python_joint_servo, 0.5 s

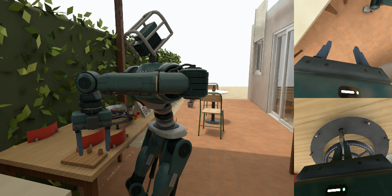R joints 89 101 -104 64 -83 78 8, 233 -729 131, 0 1 -100, -71 -70 -1, 7. L joints 100 69 -97 102 -86 92 -66, 441 371 231, 0 0 -100, -99 14 0, 70. Torso joints 432. Base. Camera 520 912 471, -44 -89 -16, -89 45 -3
right.servo_j([1.561, 1.754, -1.810, 1.113, -1.449, 1.356, 0.134])
right.gripper.move(0.007)
left.servo_j([1.753, 1.212, -1.693, 1.774, -1.502, 1.603, -1.154])
left.gripper.move(0.070)
torso.move(0.432)
base.move(0.000, 0.000, 0.000)

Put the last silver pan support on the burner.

right.servo_j([1.543, 1.741, -1.847, 1.100, -1.421, 1.310, 0.131])
right.gripper.move(0.000)
